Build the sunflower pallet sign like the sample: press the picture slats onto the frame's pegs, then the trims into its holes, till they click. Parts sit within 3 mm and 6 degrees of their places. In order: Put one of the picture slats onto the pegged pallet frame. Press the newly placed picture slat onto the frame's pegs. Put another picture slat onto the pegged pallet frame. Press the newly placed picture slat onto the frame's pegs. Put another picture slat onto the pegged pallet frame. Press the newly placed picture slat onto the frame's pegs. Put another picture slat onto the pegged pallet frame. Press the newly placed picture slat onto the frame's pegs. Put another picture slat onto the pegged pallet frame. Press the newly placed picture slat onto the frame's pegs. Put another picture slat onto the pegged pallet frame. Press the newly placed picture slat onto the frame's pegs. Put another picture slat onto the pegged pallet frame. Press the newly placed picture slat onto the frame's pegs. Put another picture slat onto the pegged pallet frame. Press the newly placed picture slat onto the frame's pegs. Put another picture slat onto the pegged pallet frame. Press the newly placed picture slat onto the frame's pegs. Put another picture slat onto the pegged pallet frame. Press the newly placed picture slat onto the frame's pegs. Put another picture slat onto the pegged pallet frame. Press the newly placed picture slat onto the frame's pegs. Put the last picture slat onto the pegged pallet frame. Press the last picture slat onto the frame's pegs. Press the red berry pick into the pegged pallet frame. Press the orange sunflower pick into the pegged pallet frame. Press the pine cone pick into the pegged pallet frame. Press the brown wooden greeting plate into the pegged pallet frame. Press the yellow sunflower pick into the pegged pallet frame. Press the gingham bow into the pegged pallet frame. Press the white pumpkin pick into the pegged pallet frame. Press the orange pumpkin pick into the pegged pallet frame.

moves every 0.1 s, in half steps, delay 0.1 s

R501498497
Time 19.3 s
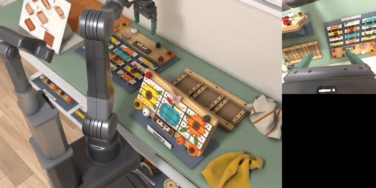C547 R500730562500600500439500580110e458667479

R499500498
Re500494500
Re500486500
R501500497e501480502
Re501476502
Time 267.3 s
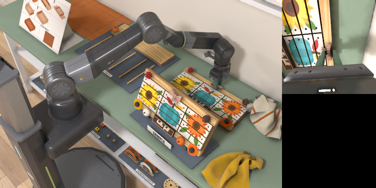C547 R588802536501600499570500571026e504703525

R496494502
R496474502
R495452503
R488448508
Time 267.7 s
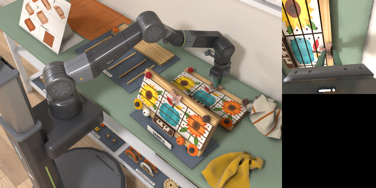C547 R588797536501600499570499571026e503700525

R480454518500500500525
R466464536
R454472552
R439482568
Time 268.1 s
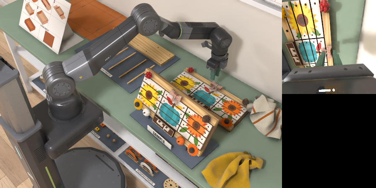C547 R582789543501600499571499571026e497692528

R429490579
R426494583
R426496583500502500500
R426498583
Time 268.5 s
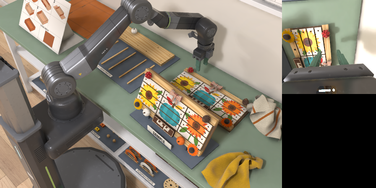C547 R566788561502600499571499570051e488683537

R426498583
R426498583501500502500
R426498583
R426498583
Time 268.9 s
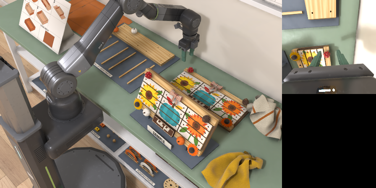C547 R550788579501600499571500570051e479679546

R426498583
R425498581
R426498583
R428498582
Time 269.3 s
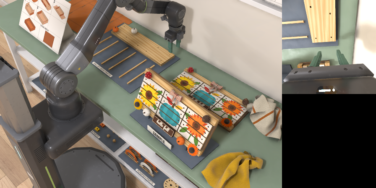C547 R534787597501600499571500570051e469678554

R428498582500502500500
R428498582
R426498583
R425498581
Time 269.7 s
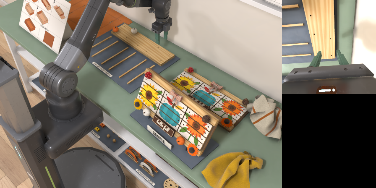C547 R518787615501600499572500570051e460679563

R427498580503500501500
R428498582
R428498582
R427500580
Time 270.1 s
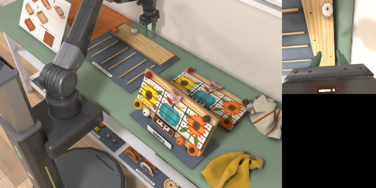C547 R502787633501600500572500570051e451682571

R431502578
R436506571500502500500
R444510561
R457514546
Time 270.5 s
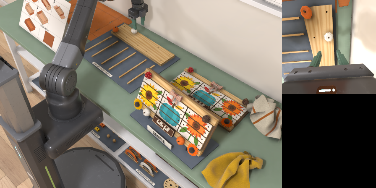C547 R488789649501600499573500569051e443689580

R471518533
R484518518
R492514506
R497508499
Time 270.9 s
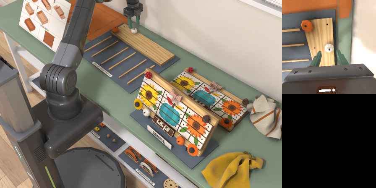C547 R484793654501600499572500569051e441693583

R499504498
hold
hold
R501498497
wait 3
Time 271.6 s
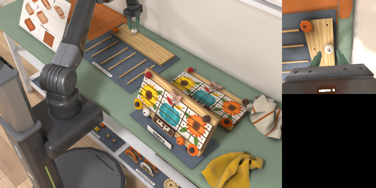C547 R484794655501600499572500569051e441694583

R500498496
R502498495
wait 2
R501498497
hold
R501504497
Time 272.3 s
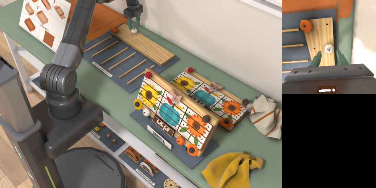C547 R484794654501600499572500569051e441694583

R500518500
R501530502
R500536500
R501534497
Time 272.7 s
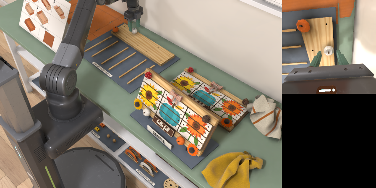C547 R484800655501600499572500569051e442697585

R500522496
R501510497
R499504498
R499500498
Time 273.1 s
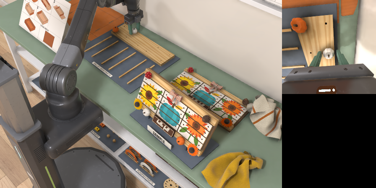C547 R484804655501600499572500569051e442699586

hold
R501496497500500500460
R501498497500500500460
R500498496500500500460
hold
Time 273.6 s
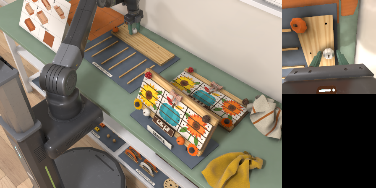C547 R484804655501600499572500569051e442699586

hold
R499498498502500499490
R499494498502500499490
R499480498500500500490
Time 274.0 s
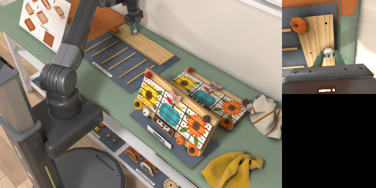C547 R484804655501600500572499569036e442699585

R501466497
R501456497
R501450497
R499450498
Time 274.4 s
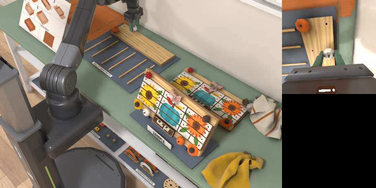C547 R484796655501600500572499569036e441694583

R499458498
R499476498
hold
hold
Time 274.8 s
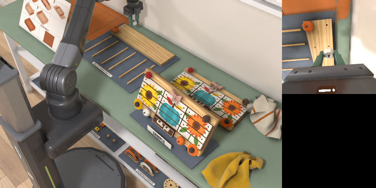C547 R484789655501600499572499569036e441692582

hold
R508484483
R514470465
R524466443
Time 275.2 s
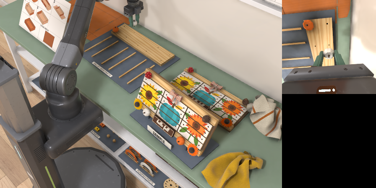C547 R486787651501600500572499569036e441688580

R532476421
R539486407
R542492401500498500500
R543496398
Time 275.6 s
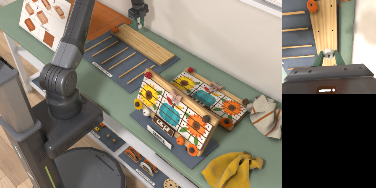C547 R494783633501600500572499569036e445676570

R543498398
R541498399498500501500
R541498399
R542498401
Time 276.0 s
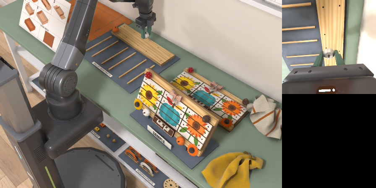C547 R504783611501600500572500570036e451668559

R544498400
R543498398500498500500
R541498399
R542498401
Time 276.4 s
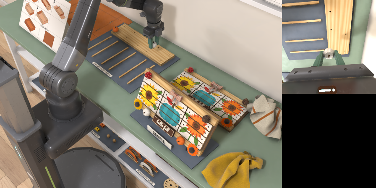C547 R513783590501600500571499570036e457663548

R542498401
R542500401
R541498399
R541498399
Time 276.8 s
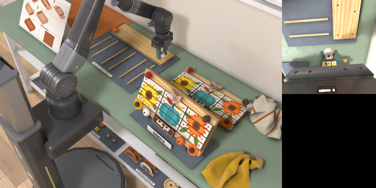C547 R523783568500600500571500570036e463660538

R541498402
R541500402498498501500
R542500401
R541504402
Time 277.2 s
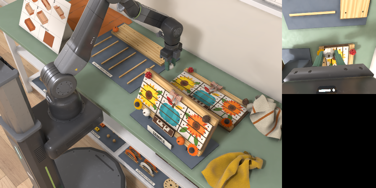C547 R533783547500600500570500571036e469660528

R539510407499500498500
R530514427
R521518446
R515522462
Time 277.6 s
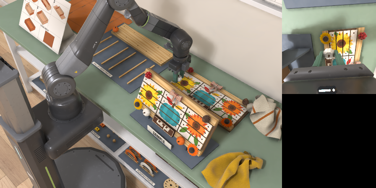C547 R540787531500600500570500571036e475662521

R511528471
R505532482
R500534491
R498528496
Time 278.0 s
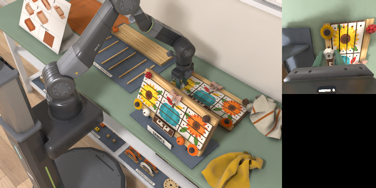C547 R542794526500600500570500571036e480666520

R497518499
R497508499
R497504499
R498502501
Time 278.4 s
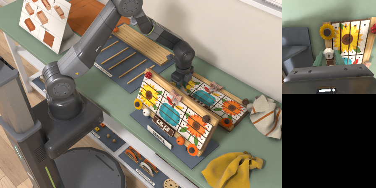C547 R542797526501600499570500571036e482667520

hold
hold
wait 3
R495498503
hold
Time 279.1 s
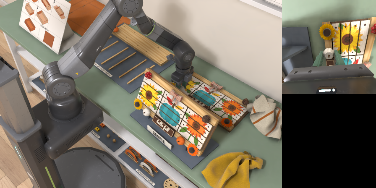C547 R542797526500600499570500571036e482668521

hold
hold
R497506499
R497512499
R497514499
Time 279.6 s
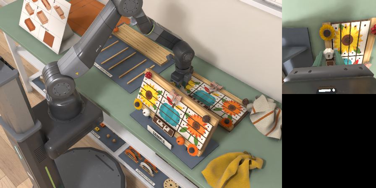C547 R542798526500600499570500571036e482668521

R497510499
R498508501
R498508501
R497506499
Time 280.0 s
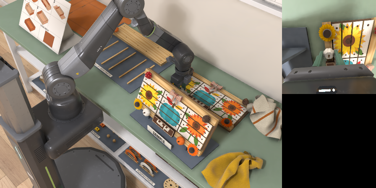C547 R542801526500600499570500571036e484670521

hold
R497498499
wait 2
R498504501
R498510501
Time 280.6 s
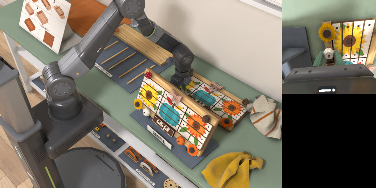C547 R542801526501600500570500571036e484670522

R497512499
R497516499
R497522499
R497522499
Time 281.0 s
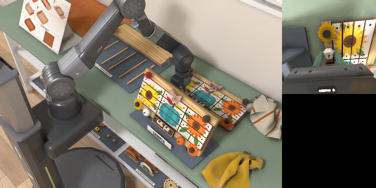C547 R542802526501600499570500571036e485671522

R497516499
R497508499
R497500499
R497496499
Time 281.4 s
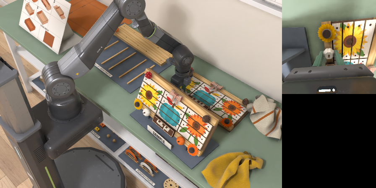C547 R542802526501600499570500571036e484671522

R497494499
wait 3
R497496499
R498498501500500500510
hold
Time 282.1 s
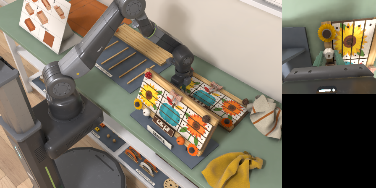C547 R542802526500600499570500571036e484671522

hold
hold
R496496500
R496474500
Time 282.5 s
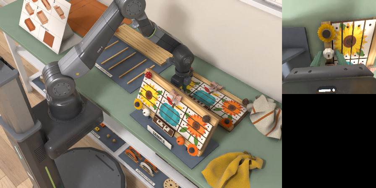C547 R542802526500600499570500571046e484671522

R496452502
R491446509
R485454520500500500504
R474464539
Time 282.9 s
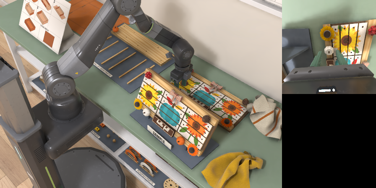C547 R540792529501600499570500571046e478664521

R463472557
R451482575
R441490587
R439494592
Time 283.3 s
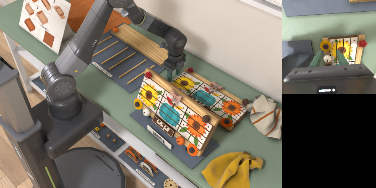C547 R530788544501600499570500571050e470661528

R437498593
R439500592
R439498592502502499500
R439498592
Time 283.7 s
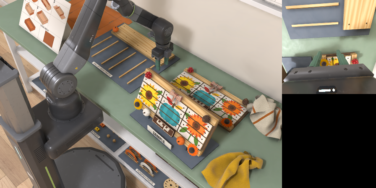C547 R517788564501600499571500571050e461660538

R439498592
R439498592
R439498592
R441498591
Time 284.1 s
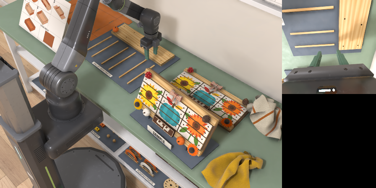C547 R504788585501600499571500570050e453661548

R441498591
R441498591
R438498590501502502500
R441498591
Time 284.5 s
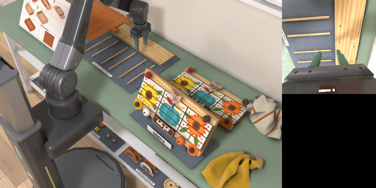C547 R491788605501600499571500570050e445664557

R441498591
R441498591
R441498591
R440498589
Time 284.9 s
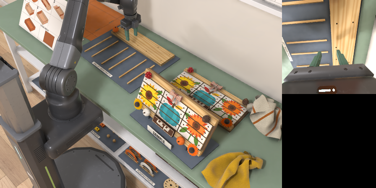C547 R478788625501600499572500570050e437669567

R440498589
R441500591502502499500
R443502590
R447506582
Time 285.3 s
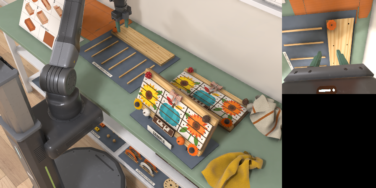C547 R465788645501600499572500569050e430678576

R455510569
R464514552
R477518535
R487516519
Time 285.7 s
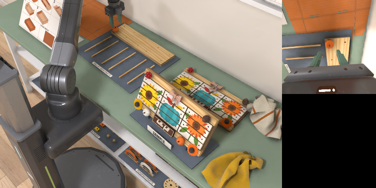C547 R457791658501600499572500569050e426686583

R494514507
R498508501
R499504498
hold
